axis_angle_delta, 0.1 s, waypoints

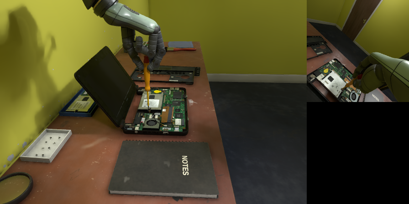R 270 481 162, 1 -7 -100, 17 -98 7, 4, tips 20 45 148, 31 65 149, 8 69 150, -14 52 67. Camera -289 379 359, 86 13 -49, 13 -99 -4

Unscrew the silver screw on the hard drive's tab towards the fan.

position: -0.2 -0.2 0.2; rotation: 0.06 -0.07 1.00 0.8; gripper: 0.0; thumb: 0.0 1.0 -0.3; index: -0.2 -0.5 -0.1; middle: 0.0 -0.8 -0.3; ring: 0.0 0.0 0.0
